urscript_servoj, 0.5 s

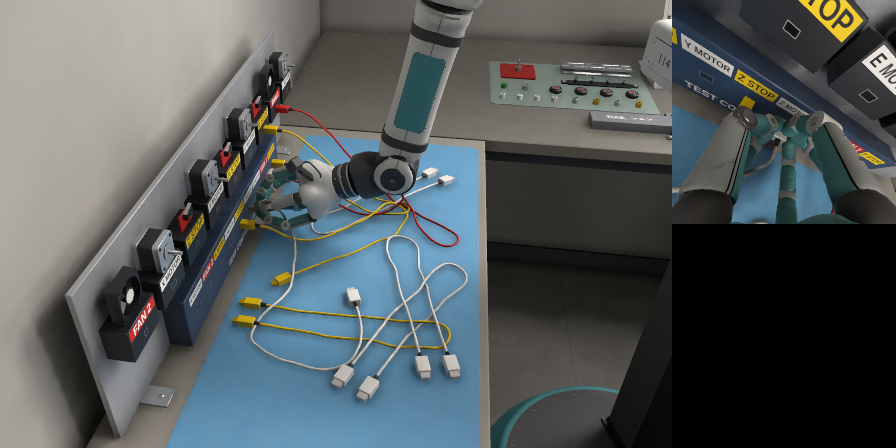R joints 19 76 92 1 -55 108, 729 -231 60, 87 -31 -39, -44 -85 -29, 15, tips 0 -14 143, 8 -3 141, 9 11 144, -4 17 144, -14 -11 146. Torso joints 896. Camera 723 708 688, -10 -80 -59, -99 14 -1
servoj([0.3264, 1.3333, 1.5987, 0.0235, -0.9633, 1.8891])
rq_move(232)
set_thumb([0.000, -0.014, 0.143])
set_index([0.008, -0.003, 0.141])
set_middle([0.009, 0.011, 0.144])
set_ring([-0.004, 0.017, 0.144])
set_little([-0.014, -0.011, 0.146])
set_torso([0.896])

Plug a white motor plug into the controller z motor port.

servoj([0.3307, 1.3587, 1.6110, 0.0095, -1.0620, 1.8909])
rq_move(184)
set_thumb([0.000, -0.028, 0.146])
set_index([0.028, -0.009, 0.146])
set_middle([0.017, 0.024, 0.147])
set_ring([-0.018, 0.024, 0.147])
set_little([-0.033, -0.009, 0.146])
